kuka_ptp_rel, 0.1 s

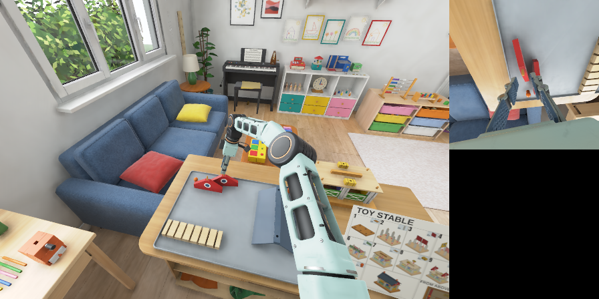R joints -7 74 40 46 -29 66 -68, 651 306 145, -4 20 -98, -98 -17 1, 34. Torso joints 443. Base. Camera 3 154 810, 75 17 -63, 22 -98 0

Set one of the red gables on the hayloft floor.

PTP_REL {A1 -0.03, A2 0.76, A3 -0.22, A4 -0.17, A5 -0.09, A6 -0.62, A7 -0.23}
